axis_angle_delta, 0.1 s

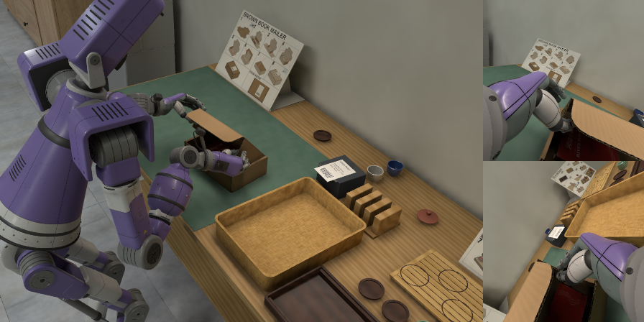R 506 -110 936, 81 49 -31, 44 -87 -23, 1, tips 15 35 124, 21 49 125, 4 52 125, -12 50 121. L 486 125 962, 62 -54 -56, -73 -66 -17, 50, tips 15 -14 125, 21 -79 125, 4 -80 125, -13 -80 122. Base. Camera -261 -1156 1894, 47 64 -60, 82 -57 4

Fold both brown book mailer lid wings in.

right position: 0.0 0.1 -0.3; rotation: 0.10 0.84 0.53 0.8; gripper: 0.0; thumb: 0.4 1.6 -0.5; index: 0.0 -0.5 -0.2; middle: 0.1 -0.9 -0.5; ring: 0.0 -0.1 0.0
left position: 0.3 0.1 0.5; rotation: 0.63 0.05 -0.78 10.3; gripper: 5.1; thumb: 0.0 0.0 -0.1; index: 0.0 0.0 0.0; ring: 0.0 0.0 -0.1
base: 0.0 0.0 0.0
